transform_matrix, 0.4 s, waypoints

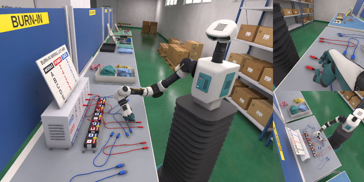R 368 -284 882, -48 24 -84, 44 90 1, 11, tips 17 29 106, 18 65 108, 7 44 74, -10 40 66, -21 39 59. Base. Camera 945 538 1619, -51 -73 -44, -84 54 8
matrix: -0.758 0.437 -0.484 0.368 0.365 0.899 0.241 -0.284 0.540 0.007 -0.841 0.882; gripper: 0.011; thumb: 0.017 0.029 0.106; index: 0.018 0.065 0.108; middle: 0.007 0.044 0.074; ring: -0.010 0.040 0.066; little: -0.021 0.039 0.059
base: 0.000 0.000 0.000

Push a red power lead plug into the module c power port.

matrix: -0.758 0.437 -0.484 0.343 0.365 0.899 0.241 -0.273 0.540 0.006 -0.841 0.867; index: 0.018 0.065 0.107; ring: -0.010 0.040 0.067
